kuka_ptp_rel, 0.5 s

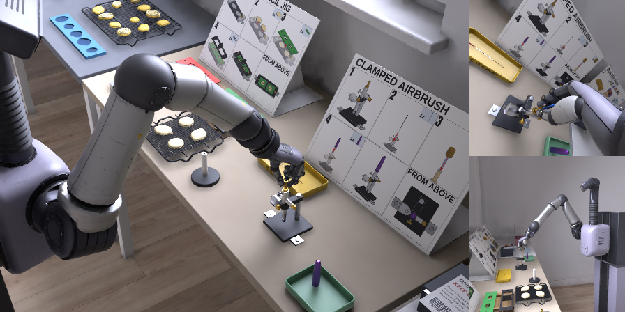R joints 158 10 1 114 -70 -24 84, 515 -218 139, -1 0 -100, 88 -47 -1, 1, tips 12 32 104, 20 45 105, 5 47 106, -8 36 47. Torso joints 663. Base. Camera -240 -892 972, 53 59 -61, 74 -68 -1

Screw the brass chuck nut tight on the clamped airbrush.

PTP_REL {A1 -14.68, A2 -10.45, A3 -0.31, A4 -24.92, A5 30.03, A6 -39.01, A7 28.53}
GRIP(0.0)
SET_thumb({thumb_x -0.7, thumb_y 0.1, thumb_z 0.3})
SET_index({index_x -0.1, index_y 0.5, index_z 0.7})
